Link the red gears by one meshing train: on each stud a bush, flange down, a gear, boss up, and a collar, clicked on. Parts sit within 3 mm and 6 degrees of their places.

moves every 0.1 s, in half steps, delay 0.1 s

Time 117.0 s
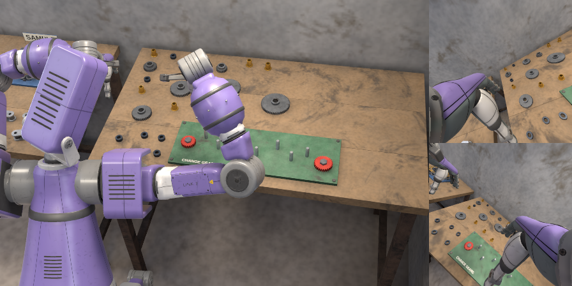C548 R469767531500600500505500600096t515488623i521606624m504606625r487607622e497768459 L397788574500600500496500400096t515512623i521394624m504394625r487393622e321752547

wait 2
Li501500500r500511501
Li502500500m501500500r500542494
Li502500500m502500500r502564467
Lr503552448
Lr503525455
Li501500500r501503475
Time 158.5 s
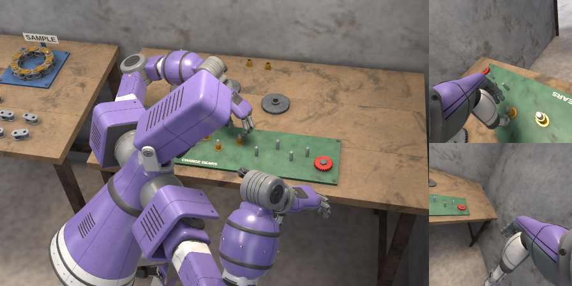C548 R528773430500600500588500547096t515488623i521606624m504606625r487607622e483776370 L495830559500600500417500555034t516478624i524428625m507428625r490460562e412803604

L442490570r500500503e411472495
L432500580r500500502
L432506580
L434508578
L432510580
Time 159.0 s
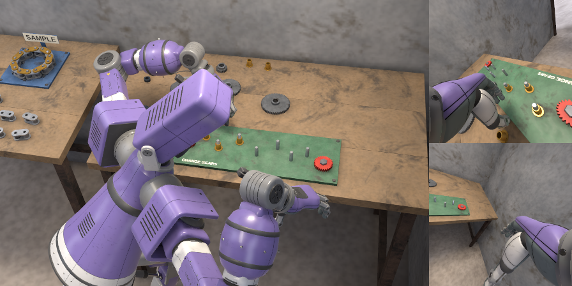C548 R528773430500600500588500547096t515488623i521606624m504606625r487607622e484776370 L479828577500600500417500555036t515478624i524428625m507428625r490460566e392797602

L432514578
L435518576
L447526563
L466530543
L480528524
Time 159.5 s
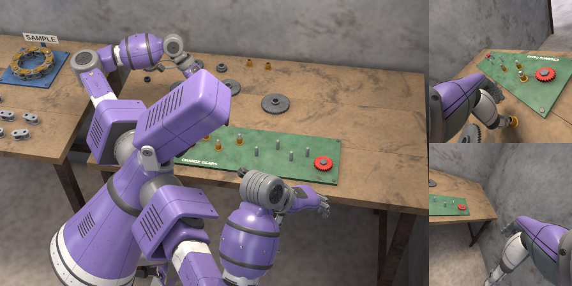C548 R528773430500600500588500547096t515488623i521606624m504606625r487607622e484776370 L464833595500600500417500555036t515478624i524428625m507428625r490460566e375789595

L494518509
hold
hold
hold
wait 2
L500520498500498500500t500494500i500505500m500506500
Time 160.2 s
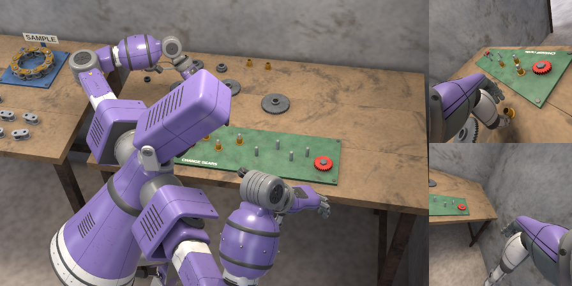C548 R528773430500600500588500547096t515488623i521606624m504606625r487607622e483776370 L462836597500600500417500555036t515478624i524428625m507428625r490460566e373788594

L500540498t500489500i500510500m500511500
L500538500t499488500i500511500m500512500
L500522502t499490500i500511500
L500508502t500496499i500502500m499503499
Lt501489496i499503498m499505497r500500497
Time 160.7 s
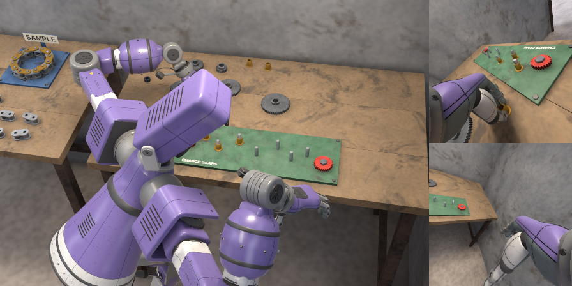C548 R528773430500600500588500547096t515488623i521606624m504606625r487607622e483776370 L462842597500600500416500555014t515468625i524439625m507439626r490460566e373788594

Lt502482493i498506497m499508496
Lt501488496i499504498m500505498r500500497
L500496500i499506499m500506498r500500497
L500490500r500500497
L500476500i499506498
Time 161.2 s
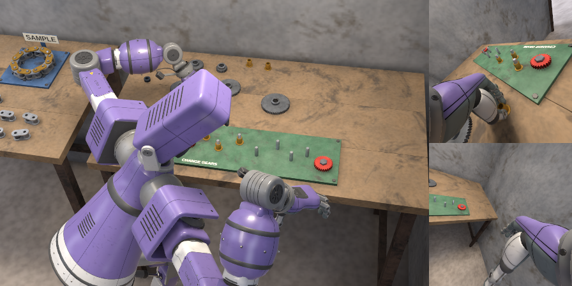C548 R528773430500600500588500547096t515488623i521606624m504606625r487607622e483776370 L462842597500600500416500555011t516465624i523439625m506439625r490460562e373788594

L502460498m500507497r500499497
L507448493
L515444483500502500500
L533446461r500499498
L549458440
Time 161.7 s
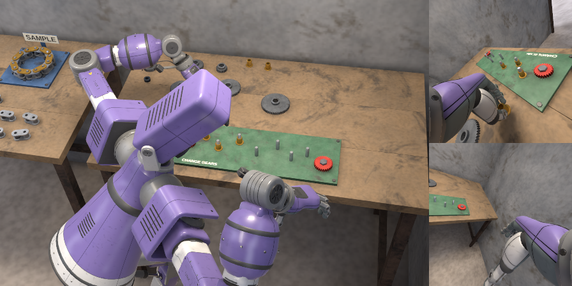C548 R528773430500600500588500547096t515488623i521606624m504606625r487607622e483776370 L464832595500600500416500555011t515466624i523439625m506440625r490459558e374788595

L561474425t500488496r500499498
L566488422t500486495i499506498m500508497r500499499
L568496420t501484495i499507498e579530528
L568498420t500489497i499505499m500506498
L566498422t500489496m499507497
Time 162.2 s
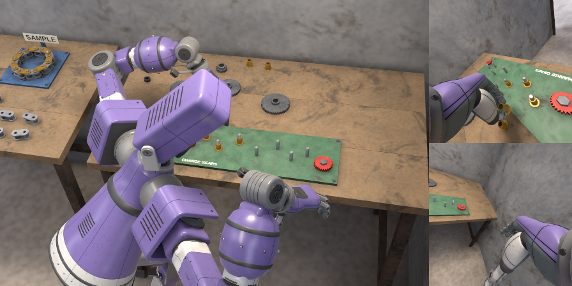C548 R528773430500600500588500547096t515488623i521606624m504606625r487607622e483776370 L479826578499600500417499555011t515465624i523439625m506439625r490457556e390796601

L568500420
L568500420t501489496
L566500420t501490497
L566500420e602510492
L564502422e601504485
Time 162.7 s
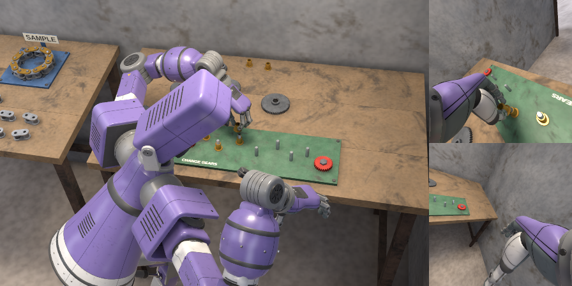C548 R528773430500600500588500547096t515488623i521606624m504606625r487607622e483776370 L496826557499600500417499555011t515465623i523439625m506440625r490457556e416802604

L556506432t501487496i499506498
L543510449t501485495i499507497m500508496
L525510471t501487496i499506498m500507497
L508508490t500490497m500506498
L500506498i499505499
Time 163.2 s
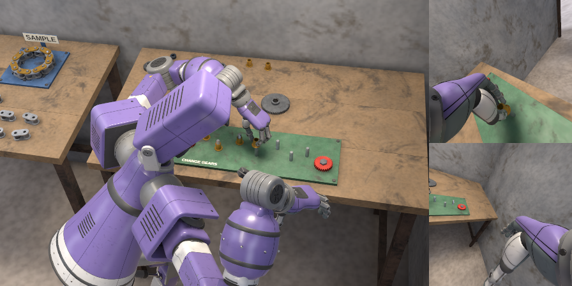C548 R528773430500600500588500547096t515488623i521606624m504606625r487607622e483776370 L509828543499600500417499555011t515466624i523440625m506440625r490457556e435804600

hold
hold
hold
hold
L500502502
L500504500
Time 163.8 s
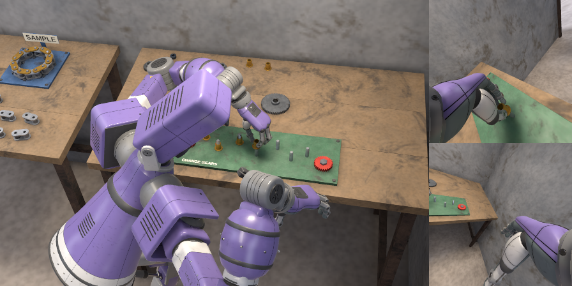C548 R528773430500600500588500547096t515488623i521606624m504606625r487607622e484776370 L509828542500600500417500555011t515466624i523440625m506440625r490457556e435804600

L500508500
L500510500
L500512500
L498512500
L498512500
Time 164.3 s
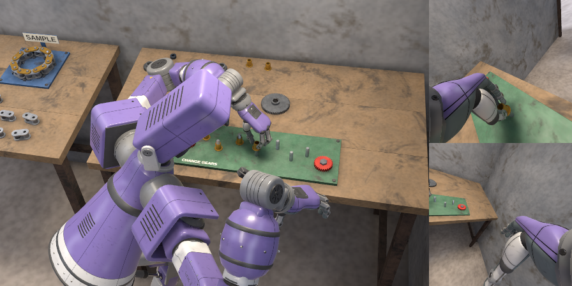C548 R528773430500600500588500547096t515488623i521606624m504606625r487607622e484776370 L509831542500600500417500555011t515466624i523440625m506440625r490457556e435805600

L500512500
L500512500
L500512500
L500512500
L500512500
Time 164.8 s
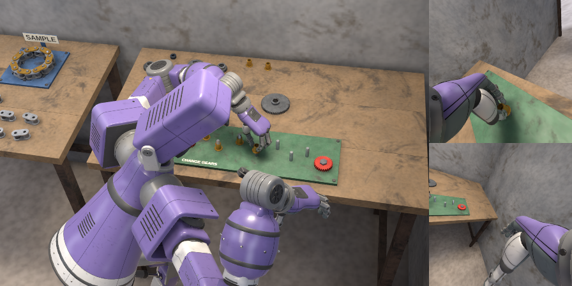C548 R528773430500600500588500547096t515488623i521606624m504606625r487607622e484776370 L509834542500600500417500555011t515466624i523440625m506440625r490457556e434807600

L500512500
L500512500
L500512500
L500512500
L500512500
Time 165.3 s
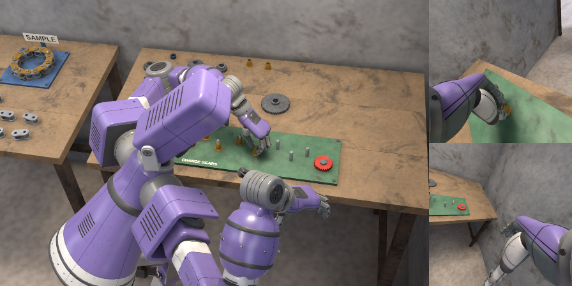C548 R528773430500600500588500547096t515488623i521606624m504606625r487607622e484776370 L509837542500600500417500555011t515466624i523440625m506440625r490457556e433809600

L500512500
L500512500
L500510500
L500506500
Lt500488496i499506497m501507497
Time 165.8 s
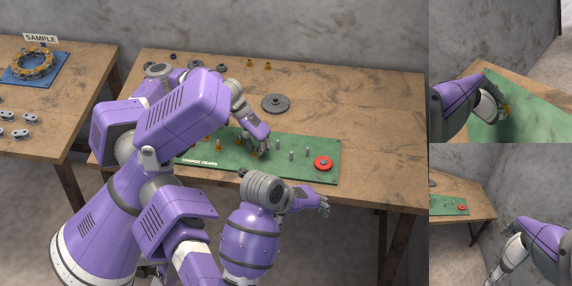C548 R528773430500600500588500547096t515488623i521606624m504606625r487607622e484776370 L509840542500600500417500555011t515466624i523440625m506440625r490457556e432810600

Lt501486495i499507497
Lt501484495i499507497m500508496
Lt501490497i499504499m499505498
Lt500498500i500501500m499501500
Lt500501500i500499500m500499500
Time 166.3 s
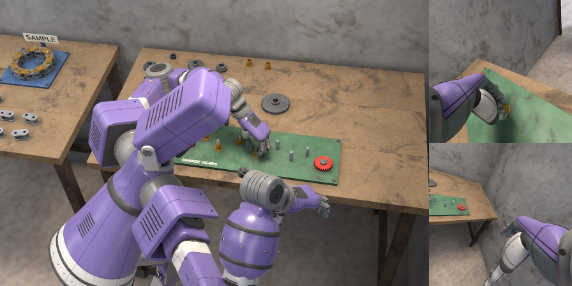C548 R528773430500600500588500547096t515488623i521606624m504606625r487607622e484776370 L509840542500600500417500555011t514466624i523440624m506440625r490457556e432810600

L500502500500502500500t500502500i500498500m500498500
L500498500t500502500i500497500m500498500
L500488500500500500500t500502500i500497500m500497500
L500472500500498500500t500507500i500493500m500492500r500501503
L500456500t501509500i500491501m500490500r500502506
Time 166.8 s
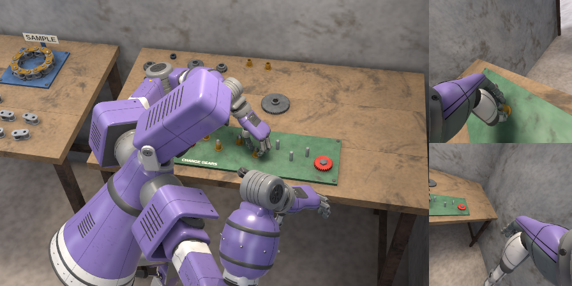C548 R528773430500600500588500547096t515488623i521606624m504606625r487607622e484776370 L509838542500600500417500556018t514469624i524437625m506437625r490457556e432810600

L497450505r500503507e507470503
L490452520r500501506
L478466543t500502500r500500504
L464482568i500499500
L452496589
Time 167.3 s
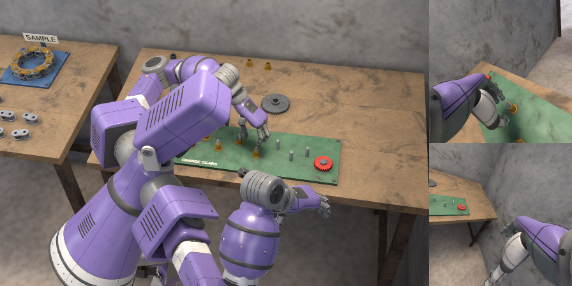C548 R528773430500600500588500547096t515488623i521606624m504606625r487607622e483776370 L506828548500600500417500555035t515478624i524428626m506427625r490460565e430804602

L447502596r500500501
L448506598
L449508595
L449510593
L449514593
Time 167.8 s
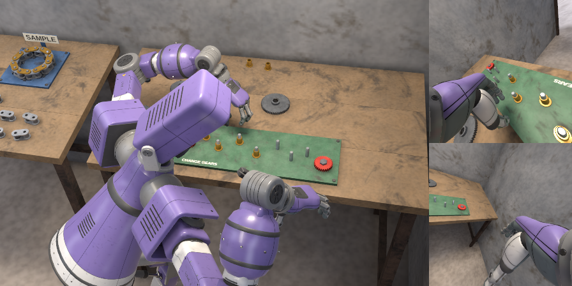C548 R528773430500600500588500547096t515488623i521606624m504606625r487607622e483776370 L493829572500600500417500555036t515478624i524428626m506427625r490459566e407802604

L452520589
L464530568
L476532543
L488524521
L497514507
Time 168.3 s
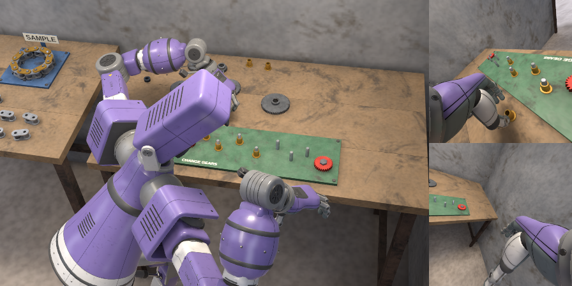C548 R528773430500600500588500547096t515488623i521606624m504606625r487607622e483776370 L483835589500600500417500555036t515478624i524428626m506427625r490459566e392799602

hold
hold
hold
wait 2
L500520500500498500500t500496500i500505500m500504500
L500538500t500490500i500511500m500510500
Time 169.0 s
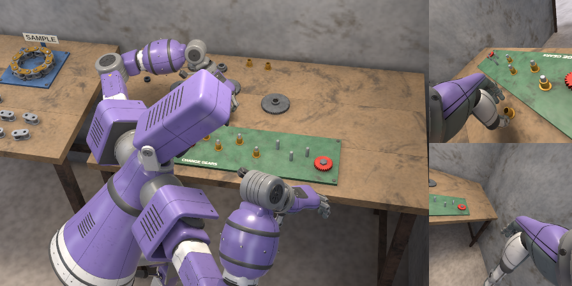C548 R528773430500600500588500547096t515488623i521606624m504606625r487607622e483776370 L483836589500600500417500555036t515478624i524428626m506427625r490459566e392799602

L500538500t500489500i500513500m501512500
L500522500t500489500m501512500
L500510500t500497500i500506500m500505500
L498504500500502500500t500501500i500502500m499500500
Lt501494497i499505498m499503498r500500499
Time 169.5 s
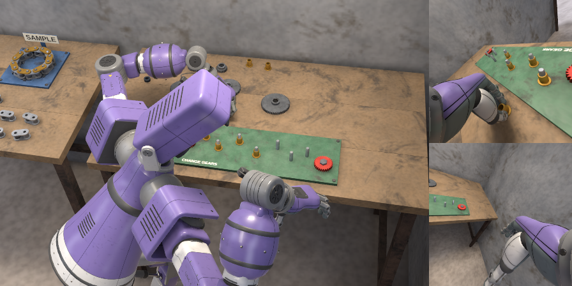C548 R528773430500600500588500547096t515488623i521606624m504606625r487607622e483776370 L483842589500600500416500555013t515468625i524440626m507440626r490459566e391800601

L500500500t502485495i498508497m500506497r500500497
L500496500t502484495m500507497
L500488500t501488497i499506498m500505498r500500497
L500474500i499507498m500506498r500500497
L502460498t501488496i499508497
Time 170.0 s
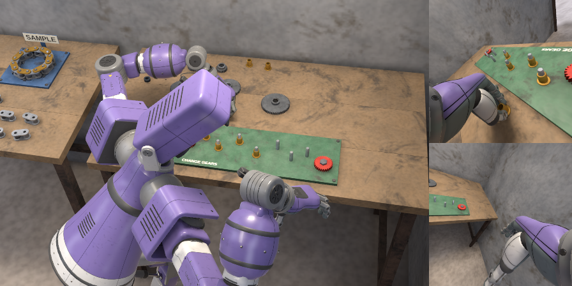C548 R528773430500600500588500547096t515488623i521606624m504606625r487607622e483776370 L483842589500600500417500555011t515467624i523441626m506441625r490459563e391800602

L507448493500498500500t501487496r500500497e511490504
L515444485500496500500r500500497e523492506
L536448467500494500500t502486495m499506497e547498509
L557458448500492500500m499507497r500499497e567510511
L571474435500488500500t502485495i498508497
